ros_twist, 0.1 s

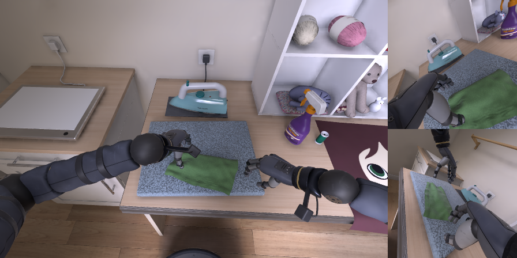R 384 -195 824, 15 24 -96, 70 66 28, 31, tips 15 24 124, 23 70 125, 6 70 125, -10 40 66, -21 39 59. L 462 32 850, 3 -20 -98, -98 19 -7, 76, tips 15 -2 124, 21 -92 126, 4 -92 125, -13 -93 122, -28 -94 107. Base. Head 0 50. Camera 127 0 1378, 64 0 -77, 0 -100 0

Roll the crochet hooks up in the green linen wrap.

right_twist: {linear: {x: 0.014, y: -0.004, z: -0.002}, angular: {x: 0.00, y: 0.00, z: 0.00}}
right_gripper: {position: 0.031}
right_thumb: {thumb_x: 0.000, thumb_y: 0.000, thumb_z: 0.000}
right_index: {index_x: 0.000, index_y: 0.000, index_z: 0.000}
right_middle: {middle_x: 0.000, middle_y: 0.000, middle_z: 0.000}
right_ring: {ring_x: 0.000, ring_y: 0.000, ring_z: 0.000}
right_little: {little_x: 0.000, little_y: 0.000, little_z: 0.000}
left_twist: {linear: {x: 0.000, y: -0.008, z: -0.005}, angular: {x: 0.00, y: 0.00, z: 0.00}}
left_gripper: {position: 0.076}
left_thumb: {thumb_x: 0.000, thumb_y: 0.000, thumb_z: 0.000}
left_index: {index_x: 0.000, index_y: 0.000, index_z: 0.000}
left_middle: {middle_x: 0.000, middle_y: 0.000, middle_z: 0.000}
left_ring: {ring_x: 0.000, ring_y: 0.000, ring_z: 0.000}
left_little: {little_x: 0.000, little_y: 0.000, little_z: 0.000}
cmd_vel: {linear: {x: 0.000, y: 0.000}, angular: {z: 0.00}}
head: {pan: 0.00, tilt: 0.00}
